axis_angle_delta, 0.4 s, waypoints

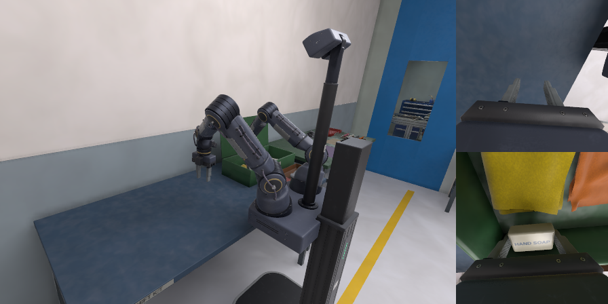R 483 -249 883, -28 1 -96, 0 -100 -1, 85. L 393 269 1012, 0 0 -100, -98 -17 0, 50. Base. Camera -420 956 1523, 65 -68 -33, -71 -71 6

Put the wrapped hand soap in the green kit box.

right position: 0.0 0.0 -1.1; rotation: -0.09 -0.94 0.32 0.1; gripper: 8.0
left position: 0.0 0.0 0.0
base: 0.0 0.0 0.0
